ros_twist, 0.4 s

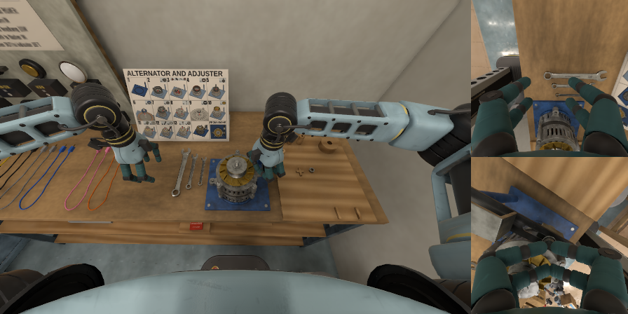R 390 -84 135, -1 3 -100, -86 -51 -1, 3, tips 19 -10 108, 19 9 108, -19 6 108, -19 -5 108. L 378 259 164, 1 0 -100, 100 0 1, 55, tips 19 35 132, 19 -36 131, -19 -35 131, -19 35 131. Base. Head 0 54. Camera 124 1 578, 58 0 -81, 0 -100 0

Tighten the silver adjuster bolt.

right_twist: {linear: {x: 0.000, y: 0.000, z: 0.000}, angular: {x: 0.00, y: 0.00, z: 0.00}}
right_gripper: {position: 0.013}
right_thumb: {thumb_x: 0.000, thumb_y: -0.024, thumb_z: 0.007}
right_index: {index_x: 0.000, index_y: 0.040, index_z: 0.017}
right_middle: {middle_x: 0.000, middle_y: 0.039, middle_z: 0.017}
right_ring: {ring_x: 0.000, ring_y: -0.040, ring_z: 0.017}
left_twist: {linear: {x: 0.001, y: 0.001, z: 0.000}, angular: {x: 0.00, y: 0.00, z: 0.00}}
left_gripper: {position: 0.055}
left_thumb: {thumb_x: 0.000, thumb_y: 0.000, thumb_z: 0.000}
left_index: {index_x: 0.000, index_y: 0.000, index_z: 0.000}
left_middle: {middle_x: 0.000, middle_y: 0.000, middle_z: 0.000}
left_ring: {ring_x: 0.000, ring_y: 0.000, ring_z: 0.000}
cmd_vel: {linear: {x: 0.000, y: 0.000}, angular: {z: 0.000}}
head: {pan: 0.00, tilt: 0.00}
